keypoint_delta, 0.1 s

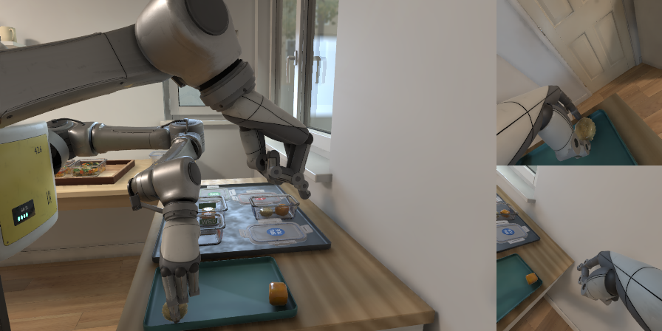R 30 134 394, 0 100 0, 92 0 38, 0, tips 27 85 103, 31 114 134, 5 43 70, -11 40 63. L -130 362 486, 0 100 0, -23 0 97, 27, tips 14 -20 134, 17 -79 135, 7 -47 75, -11 -44 66. Base. Camera 402, 0 22 98, 100 0 0

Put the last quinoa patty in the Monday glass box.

R500500500500500500500500500t500501499i500505497m500500499r500500500 L501473522503500484492500514t500494499i500504499m500500498r500499498 B500500500
